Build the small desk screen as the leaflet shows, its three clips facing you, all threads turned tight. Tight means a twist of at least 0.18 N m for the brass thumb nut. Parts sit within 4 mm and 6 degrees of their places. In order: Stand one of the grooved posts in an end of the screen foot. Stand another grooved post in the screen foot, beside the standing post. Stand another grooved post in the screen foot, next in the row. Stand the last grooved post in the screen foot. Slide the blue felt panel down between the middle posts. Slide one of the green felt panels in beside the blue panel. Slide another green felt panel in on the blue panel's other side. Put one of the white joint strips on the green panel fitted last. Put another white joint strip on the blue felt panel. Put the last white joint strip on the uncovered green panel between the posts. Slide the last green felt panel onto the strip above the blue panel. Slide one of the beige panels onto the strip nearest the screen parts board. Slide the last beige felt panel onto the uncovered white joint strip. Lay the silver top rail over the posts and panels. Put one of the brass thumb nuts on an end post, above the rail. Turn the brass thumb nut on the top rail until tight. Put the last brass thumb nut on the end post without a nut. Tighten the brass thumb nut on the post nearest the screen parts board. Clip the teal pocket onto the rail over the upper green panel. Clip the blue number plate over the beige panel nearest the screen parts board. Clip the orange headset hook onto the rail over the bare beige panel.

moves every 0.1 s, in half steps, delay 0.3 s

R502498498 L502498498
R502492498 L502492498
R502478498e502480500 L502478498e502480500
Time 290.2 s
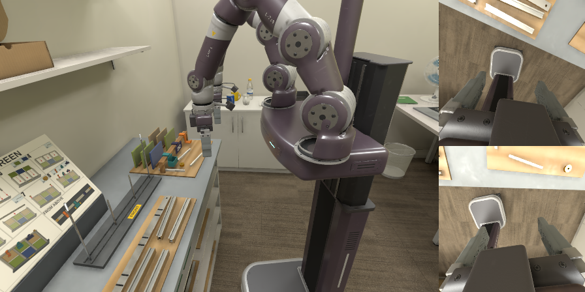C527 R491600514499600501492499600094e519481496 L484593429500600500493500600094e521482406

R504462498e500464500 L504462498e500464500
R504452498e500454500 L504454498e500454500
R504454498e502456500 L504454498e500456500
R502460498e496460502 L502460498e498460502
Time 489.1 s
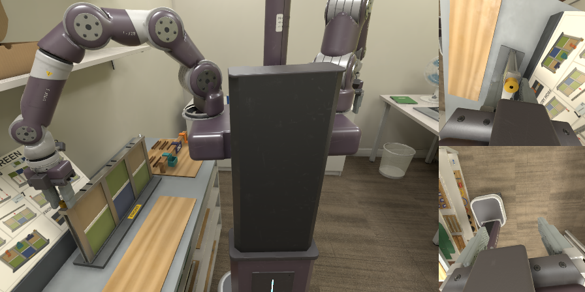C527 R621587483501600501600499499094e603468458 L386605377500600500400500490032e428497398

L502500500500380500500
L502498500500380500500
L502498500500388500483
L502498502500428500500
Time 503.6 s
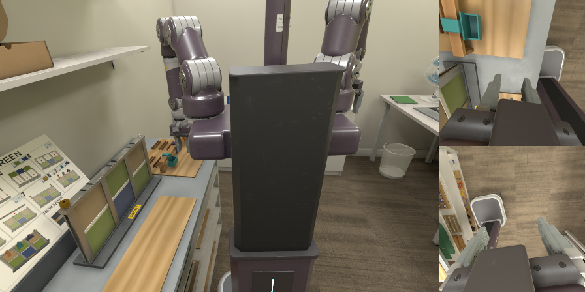C527 R622588484501600501600499499094e603468459 L452630495500600499596500473040e456503489

L515512553500496500500
L517512555
L522520575500494502500
L529530590502492502500
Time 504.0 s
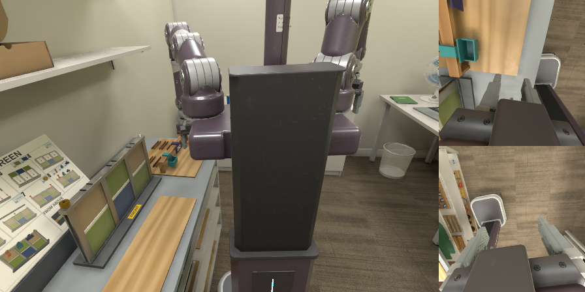C527 R622588484501600501600499499094e603467459 L457633508501600500597499476040e460508498

L531534588502494500500
L526534573502494500500
L517532545
L507528518
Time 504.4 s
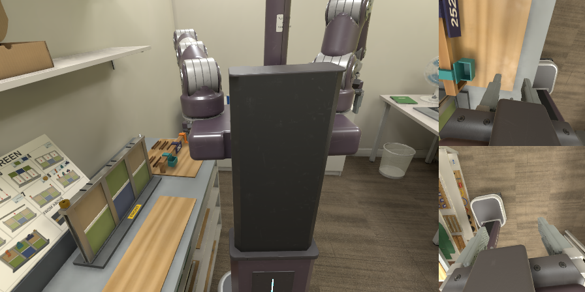C527 R622588483501600501600499499094e603467459 L461638523500600500598500480040e467515502

L500516502
L500506498
L500500498
hold
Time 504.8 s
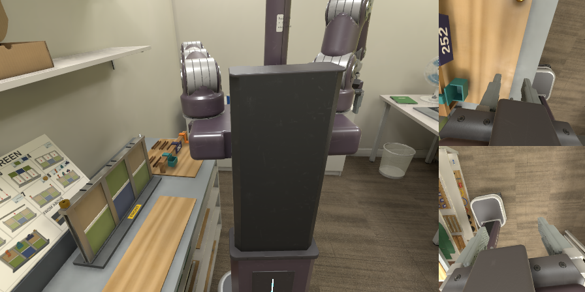C527 R622588484501600500600499499094e603467459 L465645534500600500598500482040e471525504

hold
hold
L498498496
L496498494
L498498494
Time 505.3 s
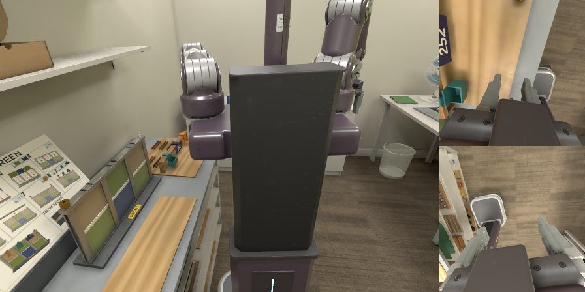C527 R622588484501600500600499499094e603467459 L465646534500600500598500482040e471526505

hold
L500498498
hold
B501500500
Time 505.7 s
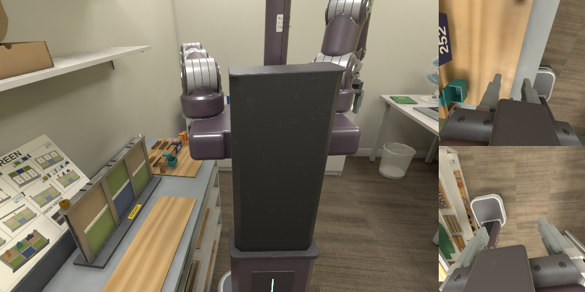C527 R622588483501600501600499499094e603467459 L464646534500600500598500482040e470526504

B508499500
B520497501
B534495502
L500504508498500500500 B545494502
B551493502
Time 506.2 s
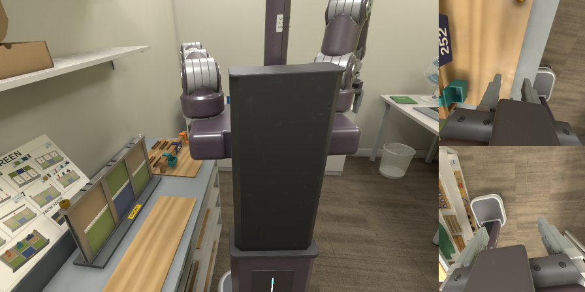C527 R622587486501600501600499499094e604468462 L465645536500600501598500482040e471526508

B551493503
B548493503
B538495502
B526497501
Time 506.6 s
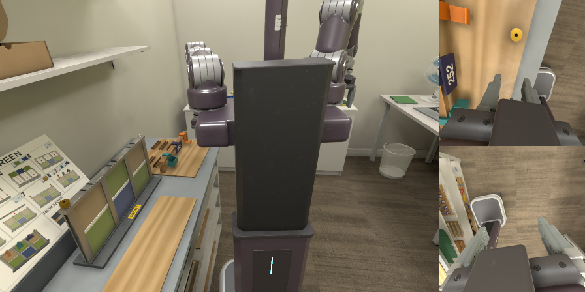C527 R625588509501600500600499500094e607468483 L467646558500600500599500483040e473526528

B512498500
hold
hold
hold
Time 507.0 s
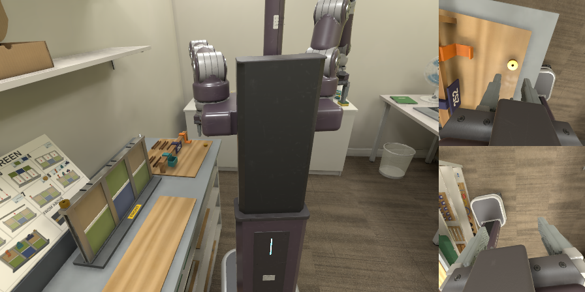C527 R626588521500600500600500500094e608467495 L468646570500600500599500483040e474525540

hold
hold
hold
hold
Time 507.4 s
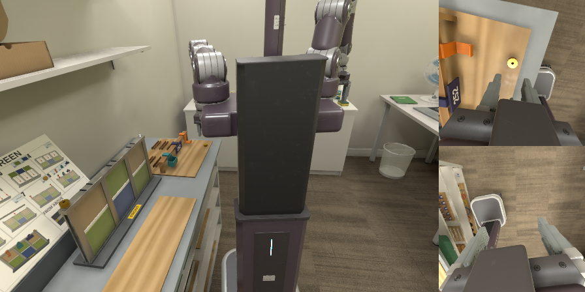C527 R626587519501600501600499500094e608467495 L468646568500600500599500483040e474526539

hold
hold
L500498498
L500504500
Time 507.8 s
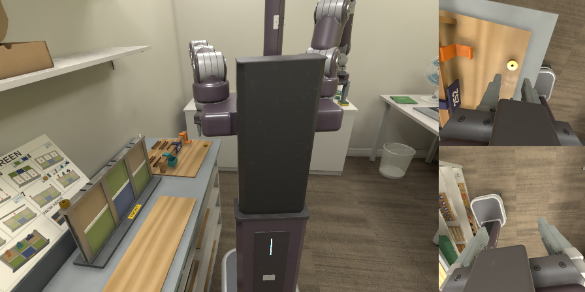C527 R626588520501600500600499500094e608467495 L468646569500600500599500483040e474526540

L500512500
L498516498
L498518498
L498514500
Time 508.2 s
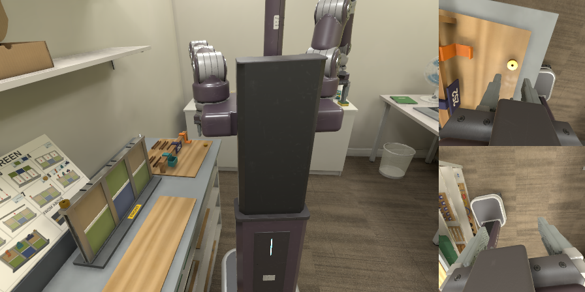C527 R626588520501600500600499500094e608467495 L468647569500600500599500483040e475527540

L500508498
hold
hold
hold
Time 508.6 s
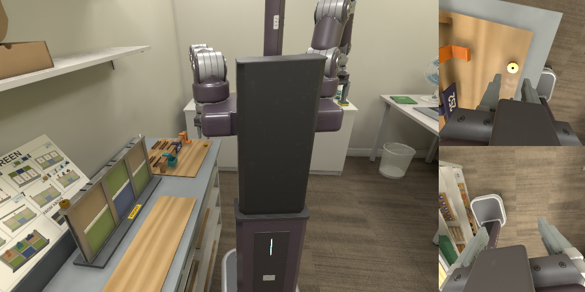C527 R626588520501600501600499500094e608467495 L468650569500600500599500483040e474530540

L500514504500500500497
L500532508500500500497
L503546510
L501550510
L500544506
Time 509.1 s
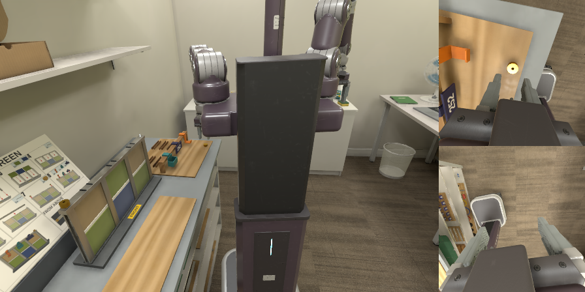C527 R626588520501600501600499500094e608467495 L468653570500600500599500483037e475535540

L500532500
L500516498
hold
L500498500
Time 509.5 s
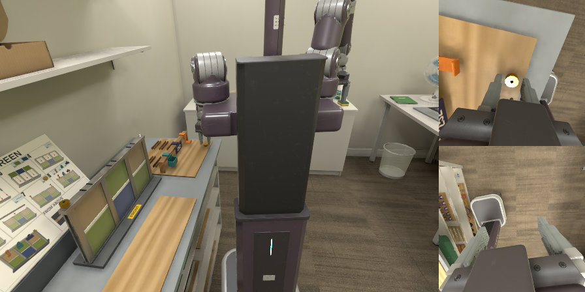C527 R626588520501600501600499500094e608467495 L468662572500600499599500483037e475543539

L500498498500500500480
hold
hold
hold
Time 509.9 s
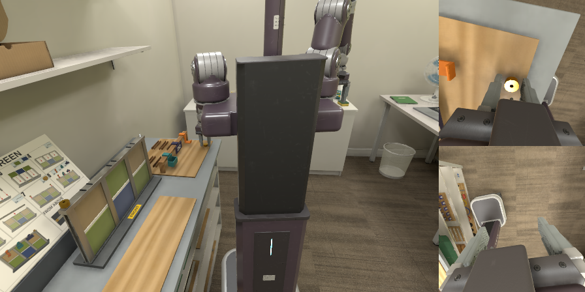C527 R626588520501600501600499500094e608467495 L469664572500600500599500483037e475546539

hold
L500498498500500500492
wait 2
L498480498500498500500
L496458492500492500500
L485436477500470500500
L472422460500446500500
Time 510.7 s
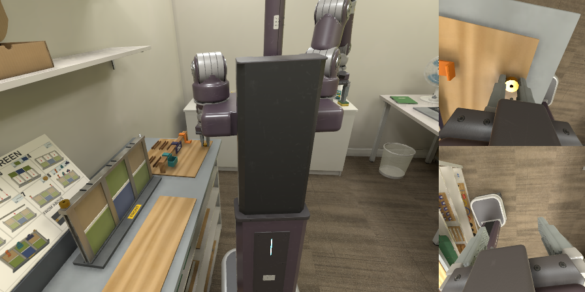C527 R626588520501600501600499500094e608467495 L468664572500600499599500483024e475546539

L461424444500426498500
L454434435500412498500
L452442431498404500500
L452450431498406500500
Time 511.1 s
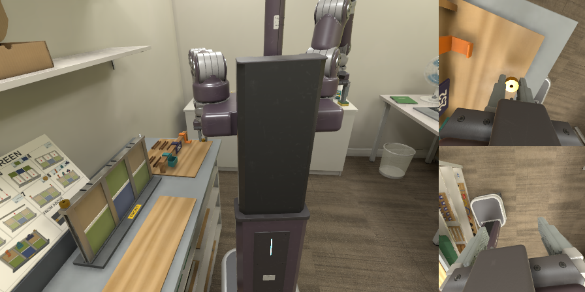C527 R626588520501600500600499500094e608467495 L465652567500600500600500504024e472531539

L452454431498406500500
L452456431498406500500
L452456429498404500500
L450456431500404500500
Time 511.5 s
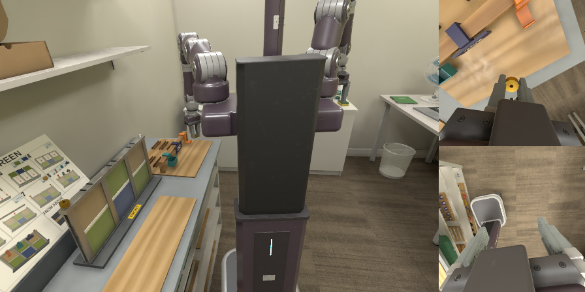C527 R626588520501600500600499500094e608467495 L455639552500600501571500571024e461513533

L450454431500402498500
L452456431500404498500
L452456431498404500500
L454456431498406500500
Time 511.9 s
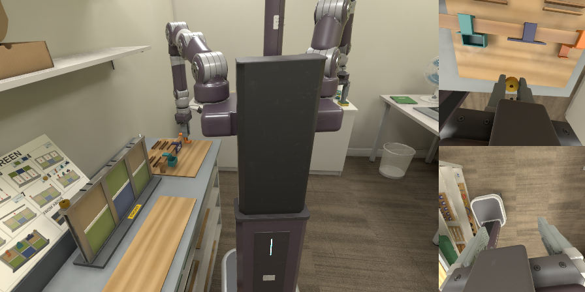C527 R626588520501600500600499500094e608467495 L446631539500600500517500599024e453505527

L454456429498406500500
L452456429500404500500
L452456429500404500500
L452456429498402500500
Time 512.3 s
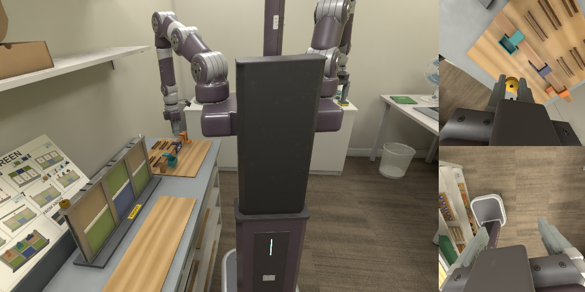C527 R626588520501600500600499500094e608468495 L436621525500600500450500587024e444496516

L452456431498404500500
L452456433498406500500
L450454431498404500500
L452456431498406500500
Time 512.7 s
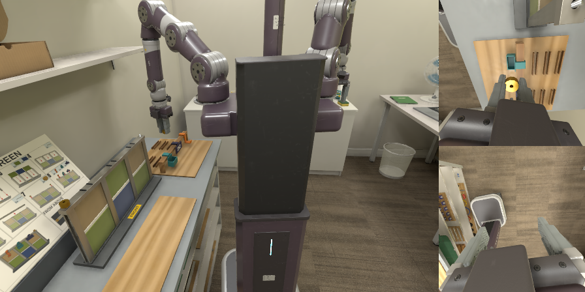C527 R626588520501600500600499500094e608468495 L426612511500600501406500534024e438487502

L454458433498410500500
L458460438498416500500
L467468454500436502500
L478480471500460502500
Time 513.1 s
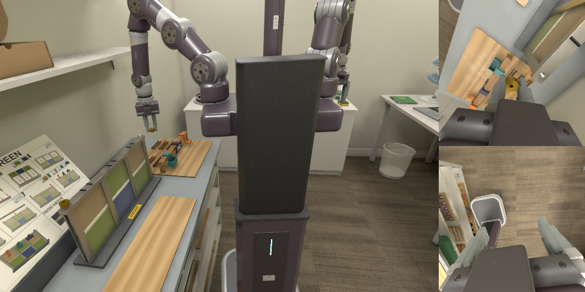C527 R626588520501600501600499500094e608468495 L414602495501600500409501459024e435479484

L491490486498480500500
L498496494
hold
hold
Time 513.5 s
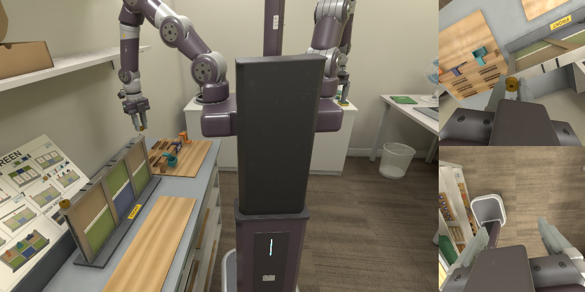C527 R626587520501600501600499500094e608468495 L409597487500600501431500428024e435476479

hold
hold
hold
L504498500
hold
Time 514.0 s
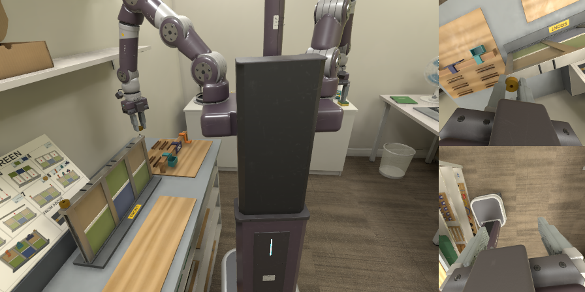C527 R626587520501600501600499500094e608468495 L408597487500600500433500426024e435476478

hold
hold
L492510504
L487520511
L485524513
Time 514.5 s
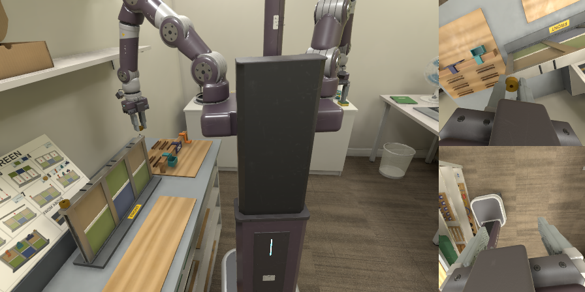C527 R626587520501600501600499500094e608468495 L409597487500600500433500426024e436476479

L487522511
L492520506
L498516502
hold
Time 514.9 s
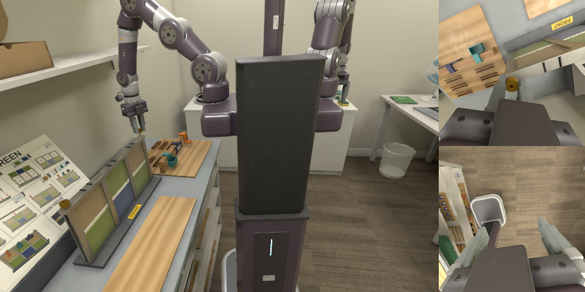C527 R626587520501600501600499500094e608468495 L406601489501600499433500426024e433480480

hold
L502512500500500498500
hold
hold
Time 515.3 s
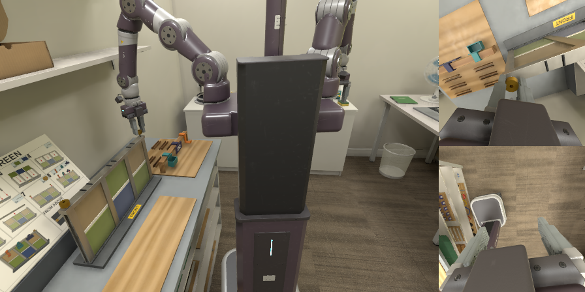C527 R627588520500600501600500500094e608468495 L405602489499600500433500426024e431482481

L502502500
L500494500
hold
L498500500
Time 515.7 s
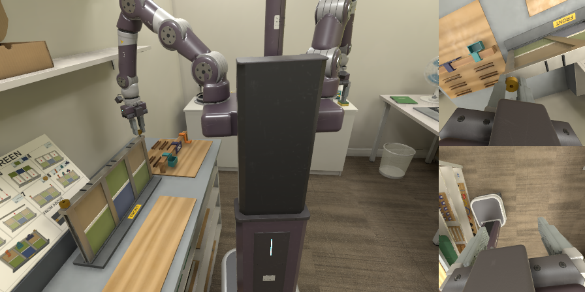C527 R626588520500600501600500500094e608468495 L405602489500600500433500425024e431482481

L500506500
L502510500
hold
hold
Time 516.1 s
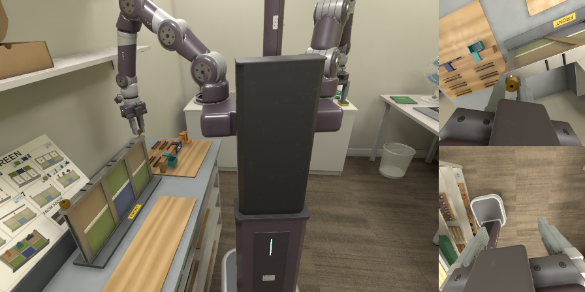C527 R626587520501600501600499500094e608468495 L405602490501600500433500426024e431481481

hold
L500498498
hold
L500502498
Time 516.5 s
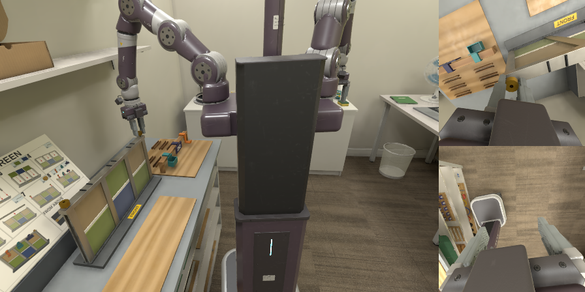C527 R626587520501600501600499500094e608468495 L405604490501600500433500426024e430483482

L500508498500508500500
L500506500500548500500
L500502500500590500500
L500502500500612500500
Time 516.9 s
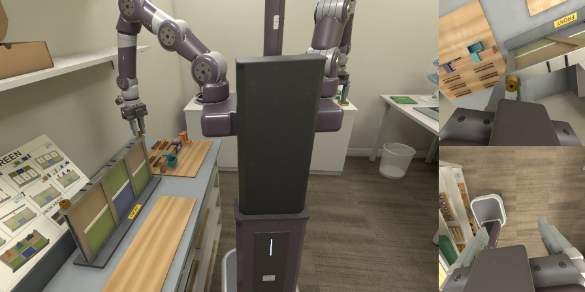C527 R626588520501600501600499500094e608468495 L405605490501600500432500427024e430483482

L500502500500618500500
L500502500500618500500
L500502500500620500500
L500502500500618500500
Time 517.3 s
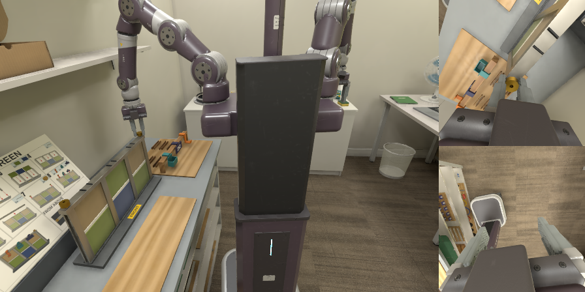C527 R626588520501600501600499500094e608468495 L405605490500600500400500491024e430483482

L502502500500618500500
L502502498500616500500
L502502498500616500500
L502502498500618500500
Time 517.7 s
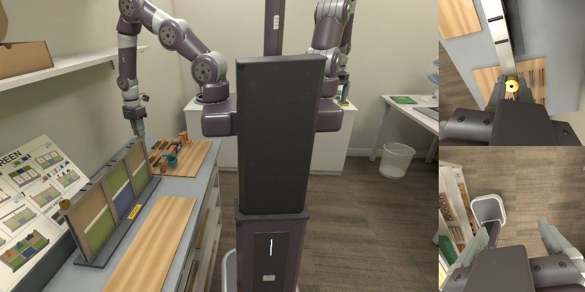C527 R626588520501600501600499500094e608468495 L405605490500600500422500563024e430483482

L502502498500620500500
L502502498500620500500
L502502498500616500500
L502502498500618500500
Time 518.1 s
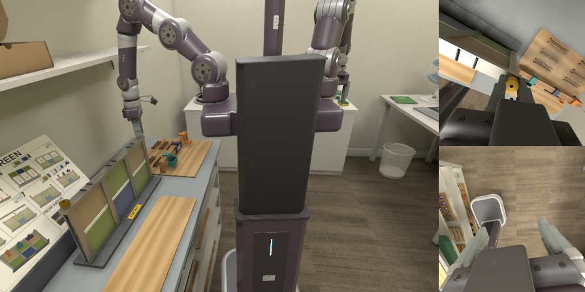C527 R626588520501600501600499500094e608468495 L405605490500600500496500600024e430483482

L502502498500620500500
L502502498500620500500
L502502498500618500500
L500502498500618500500
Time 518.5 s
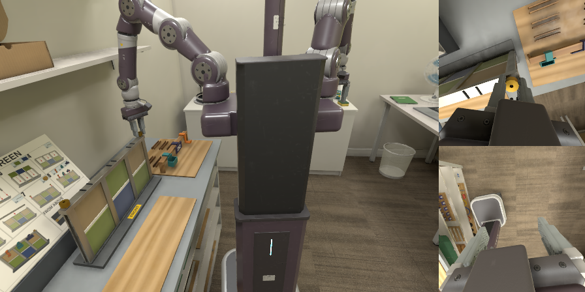C527 R626588520501600501600499500094e608468495 L405605490500600500580500560024e430484481

L500502498500618500500
L500502498500618500500
L500502498500618500500
L500502498500618502500
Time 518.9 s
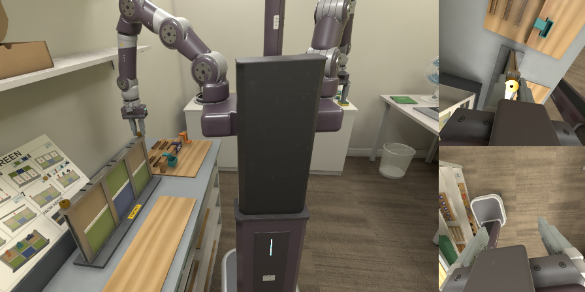C527 R626588520501600501600499500094e608468495 L405605490500600500598500479024e430484481

L500502498500620502500
L500502498500618500500
L500502498500612500500
L500502498500572500500
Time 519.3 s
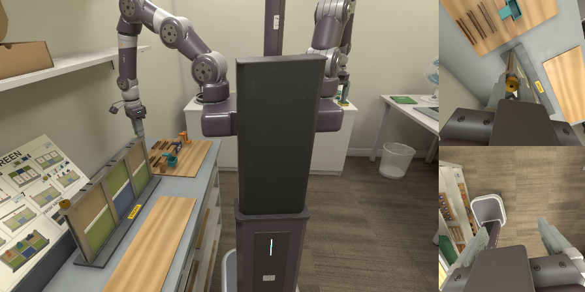C527 R626588520501600501600499500094e608468495 L405605490500600500557500418024e430484481

hold
hold
hold
L500502498500502500510
